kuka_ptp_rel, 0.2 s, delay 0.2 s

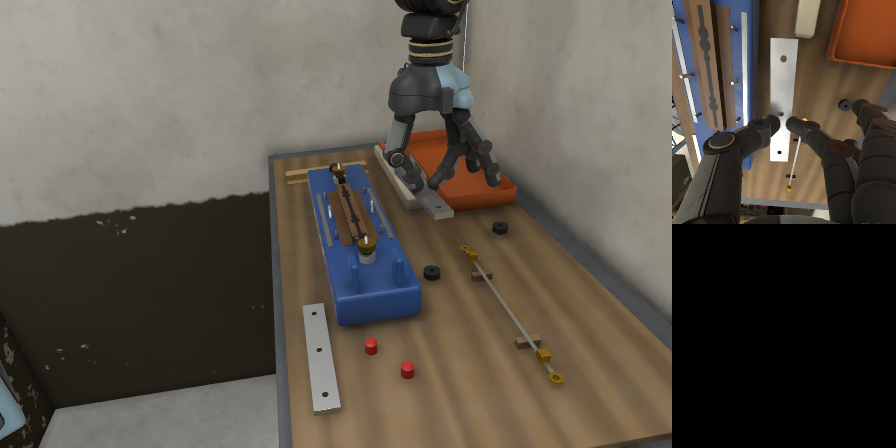R joints 6 37 -2 96 2 48 23, 746 -94 137, 0 0 -100, 85 -52 0, 6, tips 0 -17 176, 30 94 176, 0 12 179, -30 98 175. Torso joints 497. Camera 194 -493 455, 57 65 -50, 72 -69 -7

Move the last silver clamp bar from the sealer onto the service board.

PTP_REL {A1 2.15, A2 4.02, A3 0.31, A4 -4.44, A5 -0.34, A6 0.30, A7 -3.72}
GRIP(0.0)
